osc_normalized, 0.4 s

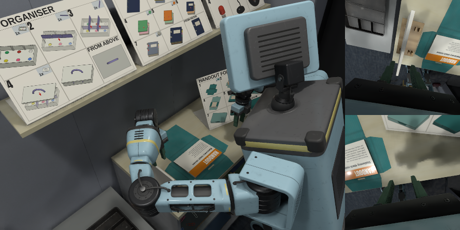R 309 -281 136, 1 6 -100, -21 -98 -6, 45. L 476 181 211, -17 3 -98, -23 -97 1, 41. Base. Camera -24 754 1063, 45 -63 -63, -84 -54 -6

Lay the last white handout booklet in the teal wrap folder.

[0.000, 0.000, 0.000, 0.000, 0.000, 0.000, 0.18, -0.029, 0.033, -0.239, 0.000, 0.000, 0.014, 0.26, 0.000, 0.000, 0.000]
